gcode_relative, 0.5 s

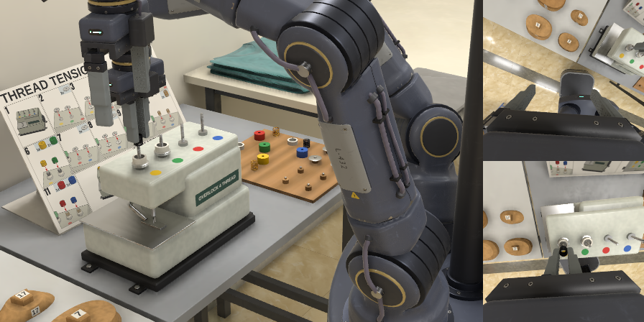R 533 -42 258, 0 0 -100, -35 -94 0, 16. L 424 223 430, 0 0 -100, 0 -100 0, 110. Base. Camera -12 1118 808, 27 -86 -43, -96 -28 -3

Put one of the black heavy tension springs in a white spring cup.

T1 G91 G1 X0.4 Y0.3 Z-11.9 A0.0 B0.0 C0.0 S8.6
